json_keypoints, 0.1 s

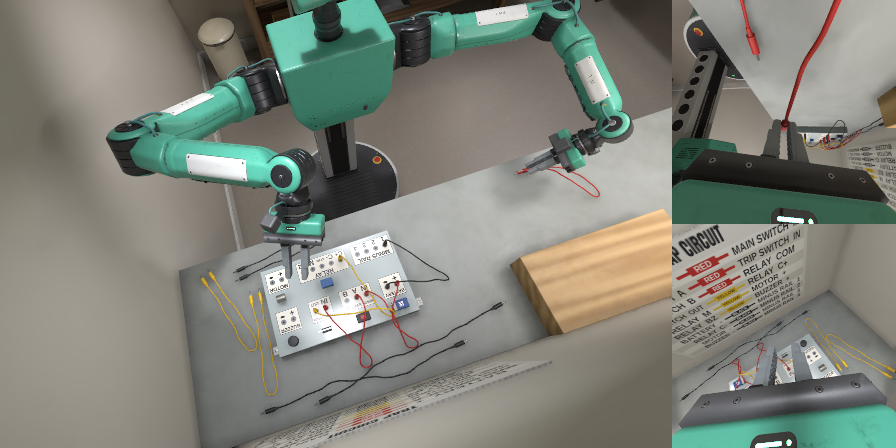R 674 -255 379, 65 -27 -71, -39 -92 0, 22. L 512 467 121, -11 -72 -68, 97 -23 9, 10. Base. Camera 881 -170 1033, -39 3 -92, 30 95 -10
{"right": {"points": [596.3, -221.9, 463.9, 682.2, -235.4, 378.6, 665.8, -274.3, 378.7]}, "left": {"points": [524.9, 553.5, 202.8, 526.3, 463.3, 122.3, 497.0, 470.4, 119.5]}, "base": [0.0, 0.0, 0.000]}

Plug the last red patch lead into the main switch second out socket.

{"right": {"points": [596.3, -221.6, 464.0, 682.2, -235.0, 378.7, 665.8, -274.0, 378.8]}, "left": {"points": [528.1, 506.2, 241.0, 533.5, 420.5, 156.5, 514.7, 426.4, 151.8]}}
